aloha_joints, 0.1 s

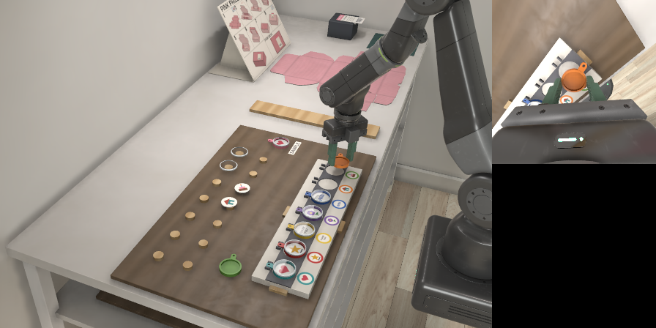R joints 24 38 101 0 41 20, 423 -232 72, 0 0 -100, -69 -73 0, 48. Torso joints 447. Base. Camera 223 1006 886, 30 -77 -56, -93 -37 2
[0.414, 0.656, 1.761, -0.004, 0.723, 0.347, 0.44, 0.447, 0.000, 0.000, 0.000]

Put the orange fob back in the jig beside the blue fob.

[0.357, 0.646, 1.786, -0.004, 0.709, 0.081, 0.40, 0.447, 0.000, 0.000, 0.000]
